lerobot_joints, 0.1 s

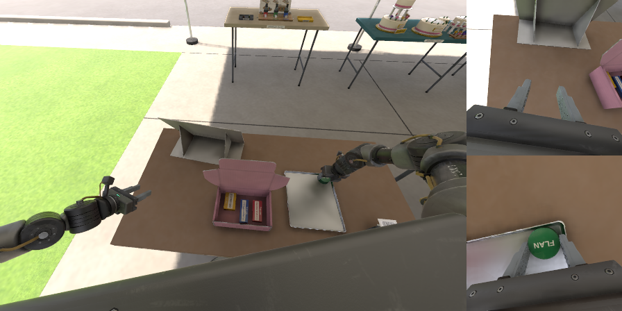R joints 60 54 -119 64 -24 -2 -58, 467 -572 811, 20 -6 -98, -26 -96 0, 54. L joints 41 67 -89 116 0 -23 65, 469 295 980, 61 -43 -67, -57 -82 0, 48. Torso joints 930. Base. Head -10 54. Camera 122 -13 1616, 58 -10 -81, -17 -98 0
{"right_j1.pos": 59.8, "right_j2.pos": 54.3, "right_j3.pos": -118.8, "right_j4.pos": 63.9, "right_j5.pos": -24.1, "right_j6.pos": -2.2, "right_j7.pos": -57.7, "right_grip.pos": 49, "left_j1.pos": 41.4, "left_j2.pos": 67.2, "left_j3.pos": -88.6, "left_j4.pos": 116.0, "left_j5.pos": -0.3, "left_j6.pos": -23.5, "left_j7.pos": 64.7, "left_grip.pos": 43, "t1.pos": 929.9, "forward.pos": 0.0, "left.pos": 0.0, "turn_left.pos": 0.0, "pan.pos": -10.0, "tilt.pos": 54.1}

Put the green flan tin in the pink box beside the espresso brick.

{"right_j1.pos": 61.3, "right_j2.pos": 55.8, "right_j3.pos": -118.7, "right_j4.pos": 66.4, "right_j5.pos": -25.3, "right_j6.pos": -3.1, "right_j7.pos": -57.8, "right_grip.pos": 46, "left_j1.pos": 41.3, "left_j2.pos": 67.3, "left_j3.pos": -88.6, "left_j4.pos": 116.1, "left_j5.pos": -0.2, "left_j6.pos": -23.5, "left_j7.pos": 64.6, "left_grip.pos": 43, "t1.pos": 929.9, "forward.pos": 0.1, "left.pos": 0.0, "turn_left.pos": 0.0, "pan.pos": -9.9, "tilt.pos": 54.0}
